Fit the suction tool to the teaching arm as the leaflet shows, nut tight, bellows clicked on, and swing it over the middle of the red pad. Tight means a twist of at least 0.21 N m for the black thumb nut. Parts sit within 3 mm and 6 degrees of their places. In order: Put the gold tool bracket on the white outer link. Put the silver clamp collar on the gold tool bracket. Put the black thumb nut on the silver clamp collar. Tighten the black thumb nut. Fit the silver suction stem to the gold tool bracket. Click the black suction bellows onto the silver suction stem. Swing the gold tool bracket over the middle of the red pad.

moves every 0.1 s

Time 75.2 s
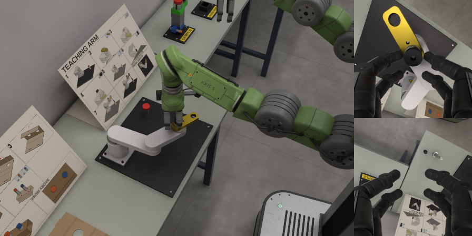C553 R545709527499600499496499400037t518473646i518527647m482526646r482474647e607670486 L499734425501600500515500401032t518524646i518476647m482476646r482524646e567681390

L504499490500440500500
L506499491500440500500
L507499492500439500500e504497496
Re498501501 L509499494500439500500e505499497
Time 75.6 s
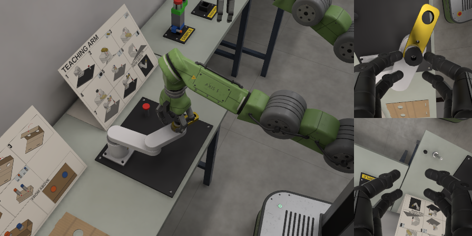C553 R545709527499600499496499400037t518473646i518527647m482526646r482474647e607670486 L501734422500600500586500449032t518524646i518476647m482476646r482524646e570679387

L510500495500439500500e504504498
L510499497500439500500
L510500499500443500500e504501500
L507499500500464500500e501501501
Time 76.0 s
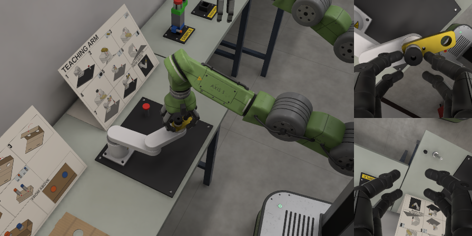C553 R545709527499600499496499400037t518473646i518527647m482526646r482474647e606670486 L505734422500600500596500528032t518524646i518476647m482476646r482524646e573680386

L504500499500486499500e498502501
hold
hold
L500499498500501500500t500498500i500503500m500502500r500498500
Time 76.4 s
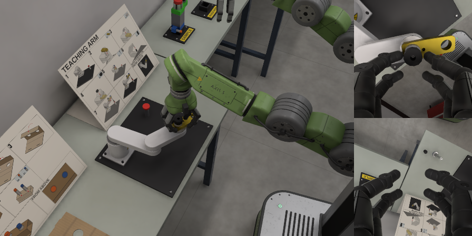C553 R545709527499600499496499400037t518473646i518527647m482526646r482474647e606670486 L505734422501600500594499533032t518524646i518476647m482476646r482524646e573680386

L501499498500503500500t500496500i500505500m500504500r500496500
L501499499500505500500i500505500
L500500499500507500500t500496500i500505500m500504500r500496500
L499500499500514501500t500501500i500502499m500501500r500499500
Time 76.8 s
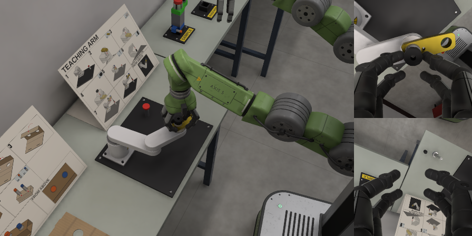C553 R545709527499600499496499400037t518473646i518527647m482526646r482474647e606670486 L504734422501600500597499525026t519521647i518479647m482480646r482520646e573680386

L498499498500523501500t500488496i500519493m500516494r500484494
L496500499500538500500t500476489i500535482m500532484r500468484
L493499500500551500500t500476489i500535482m500530484r500470484
L493499502500558500500t500478491i500533484m500517492r500483492
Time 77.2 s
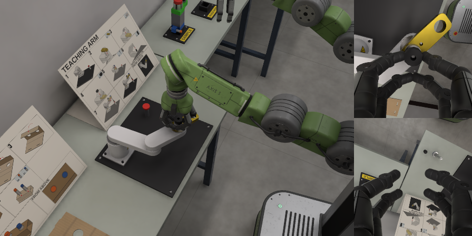C553 R544709527499600499496499400037t518473646i518527647m482526646r482474647e606670486 L502734422500600500594500466021t519519646i518481646m482495641r482505640e571682387

L493499504500560500500t500478490
L495499505501561500500
L496499506501561500500t500479491i500531485m500515492r500485492
L498499507500560500500t500481492i500529487m500512494r500488494
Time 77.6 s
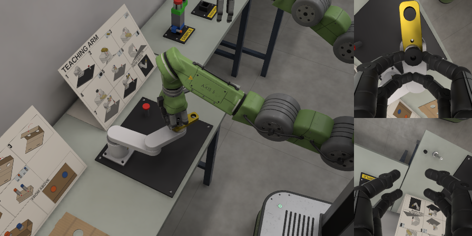C553 R544709527499600499496499400037t518473646i518527647m482526646r482474647e606670486 L499734424501600500534500406021t519519646i518481646m482495642r482505641e568684389

L500499508500560500500t499483493i500526489m500510495r500490495
L502499508500561500500t499484494i500524490m500509496r500492496
L504499508501561500500i500523491m500508497r500493497
L506499507501560500500t500485495i500522491m500507497
